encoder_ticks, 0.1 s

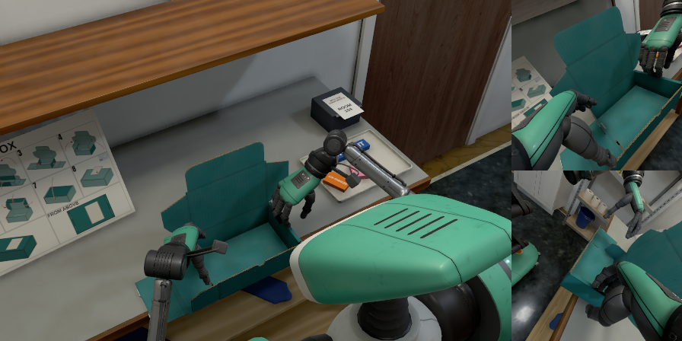R joints 51 37 -29 96 84 -93 -52, 499 -146 92, 1 2 -100, 1 100 2, 34, tips 15 23 124, 21 71 126, 4 72 126, -12 71 121, -28 74 109. L joints 28 32 -13 127 47 -82 23, 482 112 130, 4 -32 -95, -93 33 -15, 96, tips 15 10 123, 21 -102 125, 4 -105 125, -13 -105 122, -28 -103 103. Torso joints 212. Base. Camera -205 362 1110, 62 -35 -70, -50 -87 -1
2624,2466,1721,3144,2999,992,1460,34,15,23,124,21,71,126,4,72,126,-12,71,121,-28,74,109,2368,2411,1897,3497,2577,1112,2313,96,15,10,123,21,-102,125,4,-105,125,-13,-105,122,-28,-103,103,212,0,0,2048

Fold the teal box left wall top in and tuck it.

2662,2446,1709,3165,2980,982,1500,65,15,8,124,21,86,125,3,98,127,-12,85,121,-27,86,109,2259,2397,2008,3513,2626,1168,2364,76,15,-3,125,21,-92,125,4,-93,125,-13,-94,122,-28,-96,106,212,0,0,2048
